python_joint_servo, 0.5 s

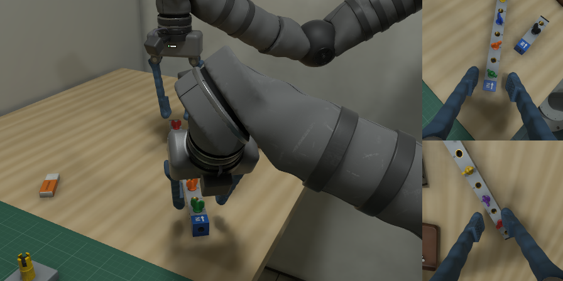R joints 49 12 -15 73 128 164 45, 634 -260 882, 0 0 -100, 95 -30 0, 29. L joints 48 14 -35 73 100 -106 -21, 623 23 869, 2 -59 -81, -100 -4 0, 46. Camera 686 507 1207, -14 -88 -46, -99 15 1
right.servo_j([0.850, 0.210, -0.255, 1.270, 2.231, 2.854, 0.790])
right.gripper.move(0.029)
left.servo_j([0.841, 0.243, -0.616, 1.272, 1.738, -1.845, -0.367])
left.gripper.move(0.046)

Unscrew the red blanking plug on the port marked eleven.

right.servo_j([0.820, 0.146, -0.053, 1.235, 2.029, 2.835, 1.174])
left.servo_j([0.842, 0.244, -0.617, 1.272, 1.737, -1.845, -0.367])
